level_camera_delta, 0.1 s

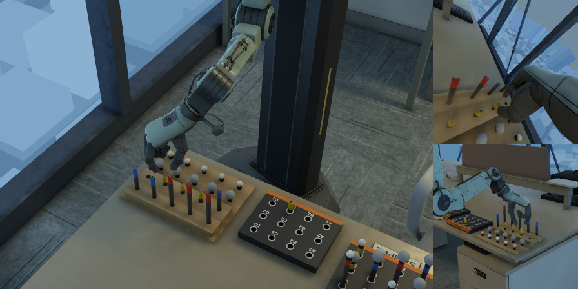R -130 1108 1105, -6 100 -2, -97 -6 -22, 14, tips 19 33 148, 21 79 150, 8 53 90, -13 48 80. Camera 1204, 0 68 73, 100 0 0

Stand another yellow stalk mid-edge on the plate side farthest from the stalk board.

R497514501500504501499t500500500i499500500m500500500r500500500
